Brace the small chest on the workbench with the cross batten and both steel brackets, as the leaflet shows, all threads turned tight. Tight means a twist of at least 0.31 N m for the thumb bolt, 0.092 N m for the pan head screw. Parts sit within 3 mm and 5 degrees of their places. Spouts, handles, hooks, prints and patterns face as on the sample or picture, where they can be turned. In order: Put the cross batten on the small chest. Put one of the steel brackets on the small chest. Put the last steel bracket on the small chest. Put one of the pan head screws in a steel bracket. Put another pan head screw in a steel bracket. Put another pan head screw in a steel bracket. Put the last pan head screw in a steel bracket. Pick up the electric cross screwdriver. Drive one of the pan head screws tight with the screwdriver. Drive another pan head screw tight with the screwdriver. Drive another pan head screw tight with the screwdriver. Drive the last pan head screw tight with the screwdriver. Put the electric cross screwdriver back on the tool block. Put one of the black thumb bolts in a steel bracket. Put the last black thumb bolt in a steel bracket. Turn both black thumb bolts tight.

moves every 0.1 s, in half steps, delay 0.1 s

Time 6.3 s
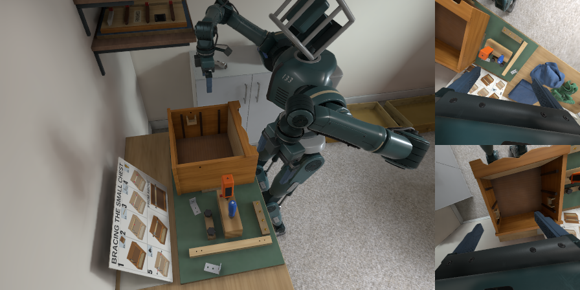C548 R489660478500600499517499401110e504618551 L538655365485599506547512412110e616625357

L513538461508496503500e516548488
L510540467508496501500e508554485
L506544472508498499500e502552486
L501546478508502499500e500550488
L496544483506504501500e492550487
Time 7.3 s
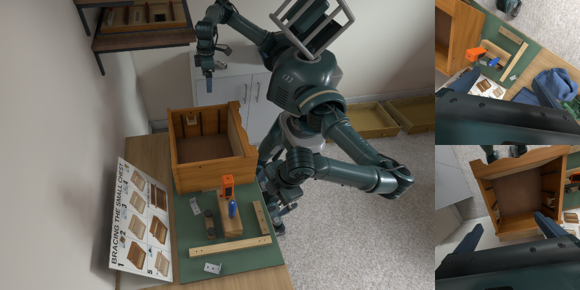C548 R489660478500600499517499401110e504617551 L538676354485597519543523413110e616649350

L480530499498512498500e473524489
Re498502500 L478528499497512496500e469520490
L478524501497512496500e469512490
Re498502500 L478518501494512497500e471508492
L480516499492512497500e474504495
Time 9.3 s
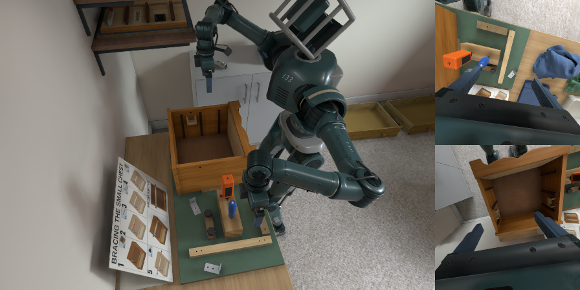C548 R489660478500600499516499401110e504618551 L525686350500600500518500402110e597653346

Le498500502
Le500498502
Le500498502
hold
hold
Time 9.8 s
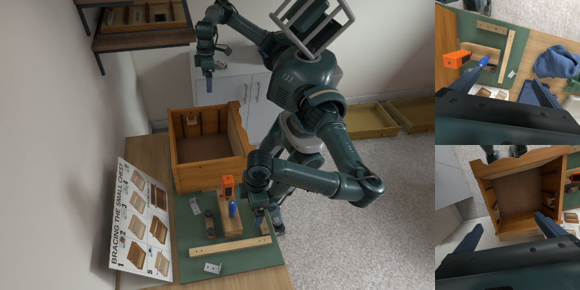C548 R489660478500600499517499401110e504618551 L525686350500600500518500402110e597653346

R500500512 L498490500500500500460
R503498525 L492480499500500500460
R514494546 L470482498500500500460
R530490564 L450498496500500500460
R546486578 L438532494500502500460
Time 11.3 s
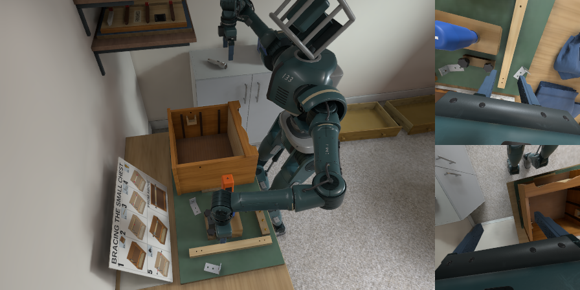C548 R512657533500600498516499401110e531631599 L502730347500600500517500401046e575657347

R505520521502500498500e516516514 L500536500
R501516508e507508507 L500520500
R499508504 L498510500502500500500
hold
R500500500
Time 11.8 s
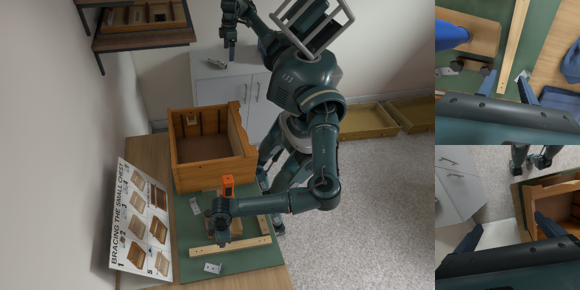C548 R513660537500600499516499401110e535636603 L502738347500600501517500401046e574660348

hold
hold
L500512500
L500528500
L500556500
L500578498
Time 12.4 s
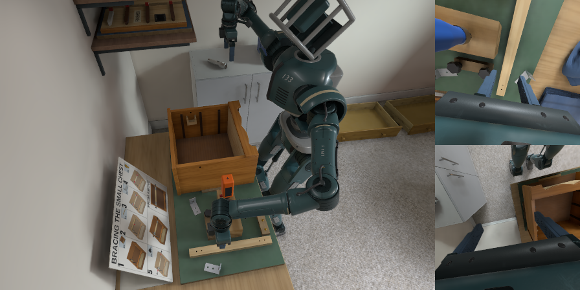C548 R513660537500600499516499401110e535636603 L502741347500600501517501401046e573661348

L502586498
L502576500
L500556502500500502500e481516508
L498538500
L498520500
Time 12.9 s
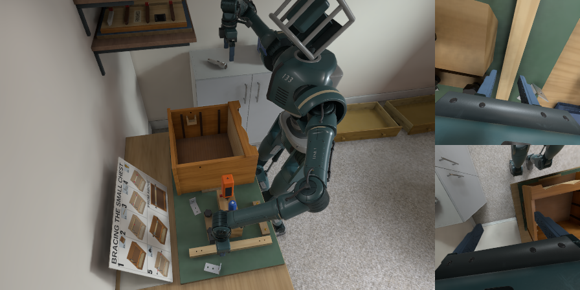C548 R513660537500600499516499401110e535636603 L502760347500600501517501401046e567667350

L502510500
hold
hold
L500500500
hold
L500500500500500500476
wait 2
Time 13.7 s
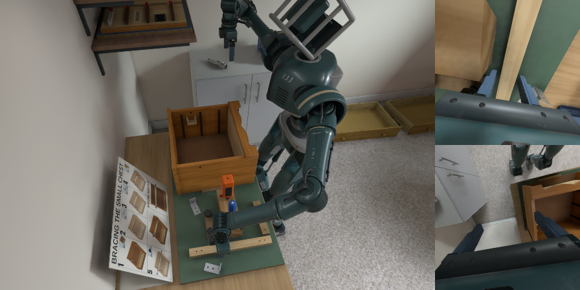C548 R513660537500600499516499401110e535636603 L502762347499600501517501401046e567668351

hold
hold
hold
L500500500500500500492
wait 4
L500488500
L500474500
L498452500
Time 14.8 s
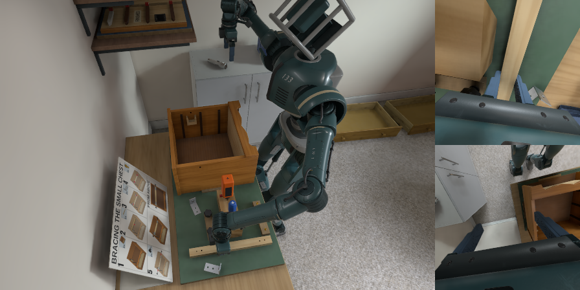C548 R513660537500600499516499401110e535636603 L502761347499600501517501401029e567668351

L500434502
L500412502
L499398504
L497390506500498500500
L497388508500496500500
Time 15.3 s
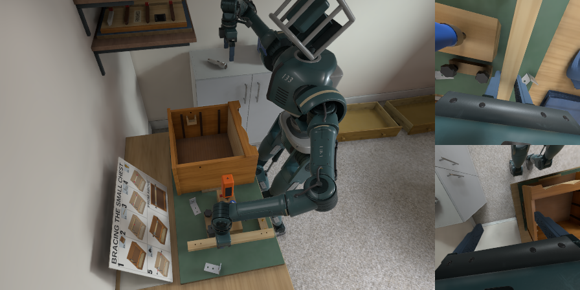C548 R513660537500600499516499401110e535636603 L502742347499600500517501401029e573661348

L499388510500496498500
L496390514500494498500
Re500498500 L494390517500492500500e500470500
L493392521498490500500
L492394529498488500500
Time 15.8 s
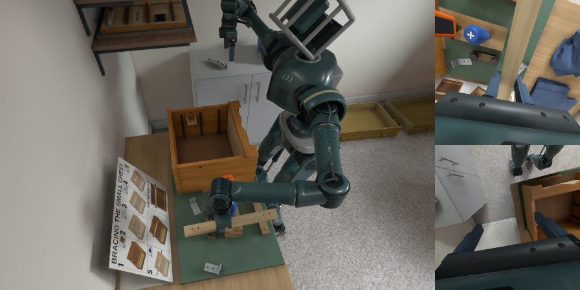C548 R513660537501600500516499401110e535636603 L501713350499600500521500402029e576654347

L489398537500486498500
L486402549500480498500
L482412562498474500500
L476436580498468500500
L472462593498460500500e449476520
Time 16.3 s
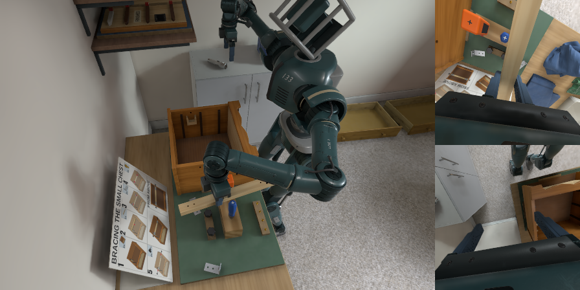C548 R513660537500600499516499401110e535636603 L498687361500600499537499407029e570648349

L469488601498456500500e447476523
L469508605498456502500
L469518605498454502500
L468518607498454502500
L470512607498452502500
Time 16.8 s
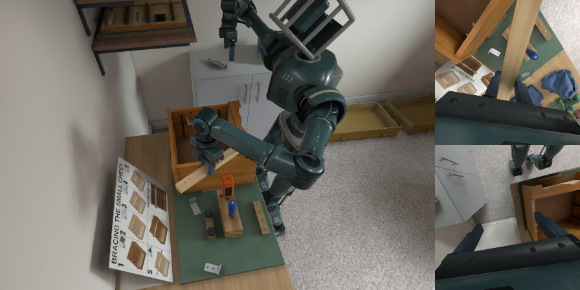C548 R513660537500600499516499401110e535636603 L490684387500600496570497428029e555643355

L472508607498452502500
L472504607498452502500
L472500607498450504500e436482562
L474496608498450504500e439478569
L476492608498450504500
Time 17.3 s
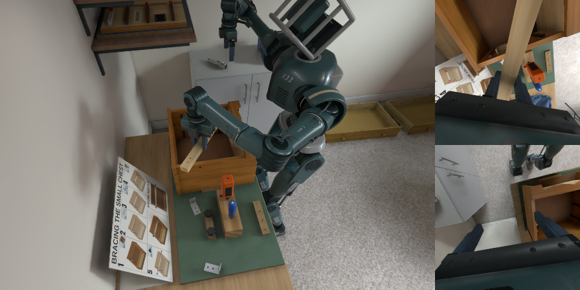C548 R513660537500600500516499401110e535636603 L482686416502600494594496465029e537640369

L476492606498448504500
L477498602497450506500
L481512586498458504500
L488524565499468504500
L493530535500480502500
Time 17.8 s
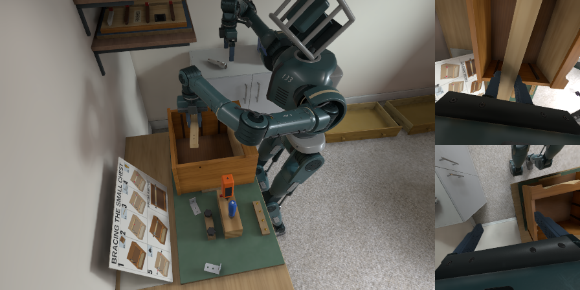C548 R513660537500600499516499401110e535636603 L476686442502600491600499508029e523637390

L496526514
L498518504500498500500
L500508500
L500502500
hold
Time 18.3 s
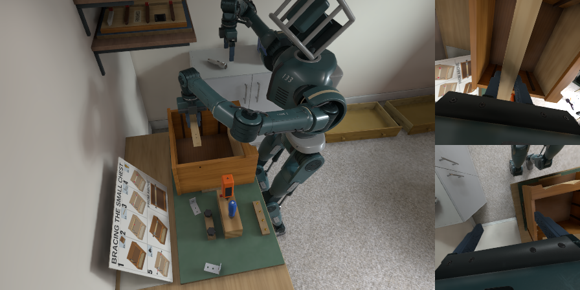C548 R513660537500600499516499401110e535636603 L475691447502600491598499518029e521639394

hold
L500508500
L502520500
L502540498
L500556498
L500568498502498500500
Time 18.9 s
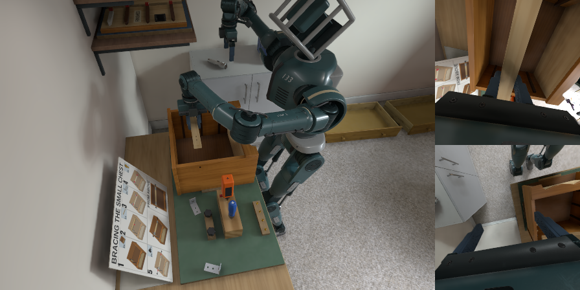C548 R513660537500600499516499401110e535636603 L476696447502600491598499518029e520641393

L500570500
L500562500
L500548500
L501530504
L499516508
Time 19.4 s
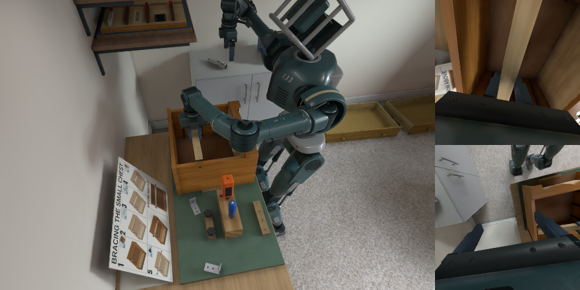C548 R513660537500600499516499401110e535636603 L476712447502600491598499518029e519650392

L499506510
hold
L499498504
hold
hold
L500506502504500501500
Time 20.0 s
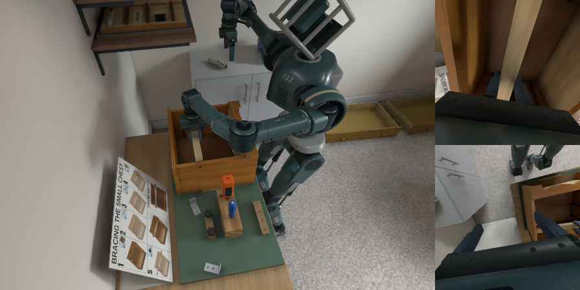C548 R513660537500600499516499401110e535636603 L476715448502600491598499518029e519651393

L500516502508500501500
L502524502510500501500
L500530502510500503500
L500534500508500501500
L500534500506500501500
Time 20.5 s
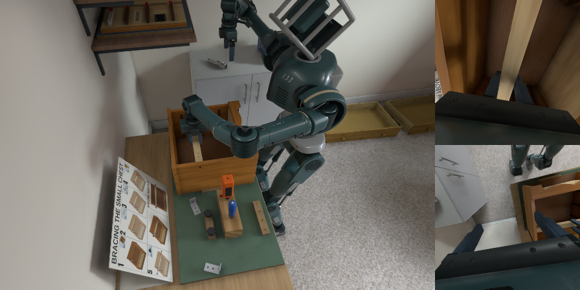C548 R513660537500600499516499401110e535636603 L476720448501600498598499518029e520654390

L500530500504500501500
L500526500
L500522500
L500520500
L500514500
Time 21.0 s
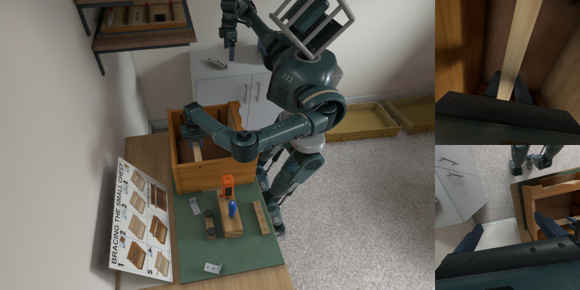C548 R513660537500600499516499401110e535636603 L476728448501600501598499518029e521658390

hold
L500504500
hold
hold
L500504500500500500515
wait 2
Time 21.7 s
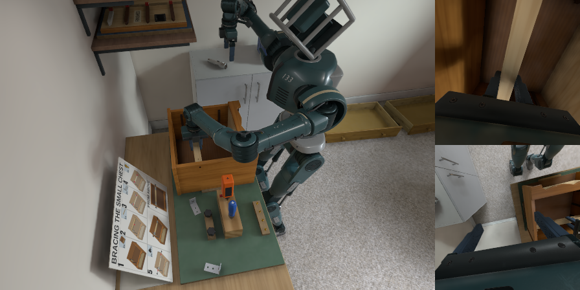C548 R513660537500600499516499401110e535636603 L476729448500600500598500518031e521659390

hold
hold
hold
L500488498e500486498
L500476498
L500470500500498500497
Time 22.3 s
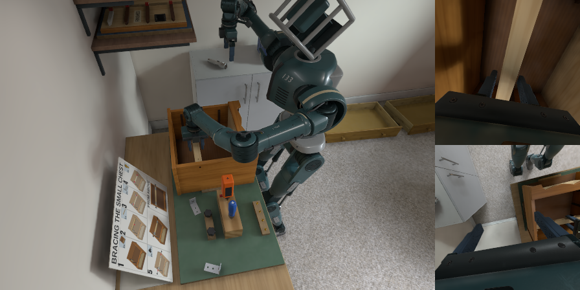C548 R513660537500600499516499401110e535636603 L476728448501600500598499518044e521659390

L500474502500494500497
L500478500500484500500
L500478498500470500500
L501474494500454500500
L499470490500442500500
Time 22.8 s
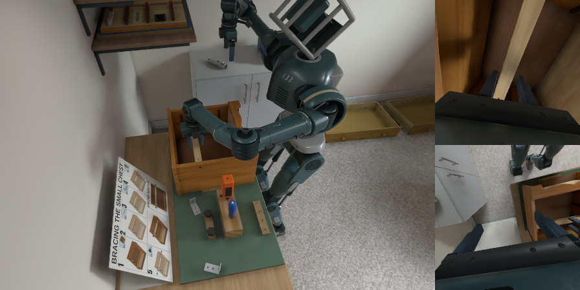C548 R513660537500600499516499401110e535636603 L476722448501600500595499530041e521655389

L500468484500438500500
L501468478500436500500
L500470472500434500500
L500470466500434500500
L501470458500434500500
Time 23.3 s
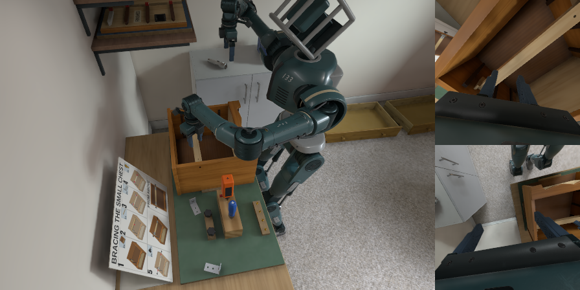C548 R513660537500600499516499401110e535636603 L476714443500600501565499576041e523651385

L502472454500436500500
L501474446500436500500
L500478439500434500500e527484465
L500484436500434500500e529484465
L501488432500436500500
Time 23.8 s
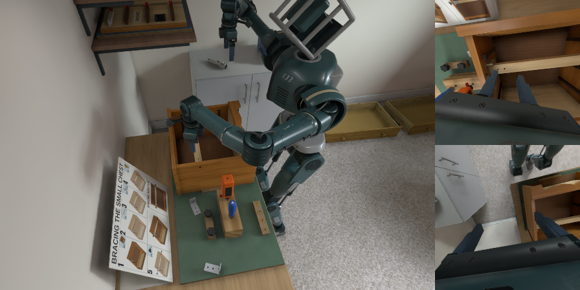C548 R513660537500600499516499401110e535636603 L476706430500600501511499599041e529647377

L501496426500436500500
L500502419500434500500
L499512413500434500500
L499520413500434500500
L500534423500436500500
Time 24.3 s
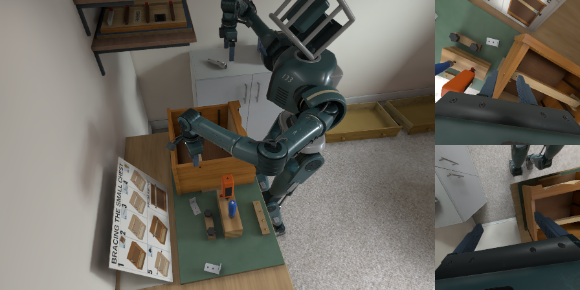C548 R513660537500600499516499401110e535636603 L476706410500600501453499588041e538647367

L500544437498436498500
L498554453498436498500
L499560464500436500500
L500566472500434502500e505522495
L501568478500434500500e500520498
